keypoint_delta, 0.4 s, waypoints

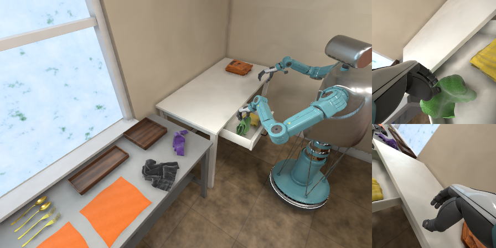R 631 818 1502, -24 97 5, -95 -25 19, 44, tips 15 18 125, 21 76 125, 4 77 125. L 385 918 1106, 5 100 -4, 79 -7 -61, 3, tips 16 -41 123, 22 -60 125, 3 -58 124. Base. Camera 1759, -3 65 76, 100 4 0

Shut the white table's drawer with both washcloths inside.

R500500500496499501504501499t500500500i500500500m500500500 L491476505511498494518500488t504466481i497526487m501511494 B500500500
